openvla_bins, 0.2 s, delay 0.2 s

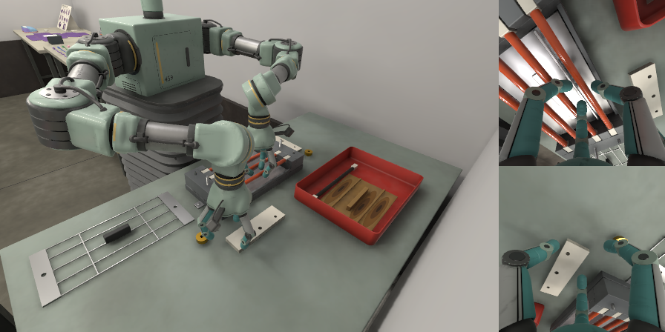R -44 153 603, -3 81 58, -69 -44 57, 75, tips 0 -47 147, 39 23 147, -39 22 146. L 30 12 783, 2 84 54, 69 37 -61, 34, tips 0 25 147, 22 -13 147, -22 -13 147. Base. Camera 525, 3 -81 -58

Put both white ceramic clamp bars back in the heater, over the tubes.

136 123 137 128 128 128 151 128 128 128 128 128 128 128 128 128 136 104 136 128 100 111 151 128 135 128 134 124 128 122 125 128 128 128 128
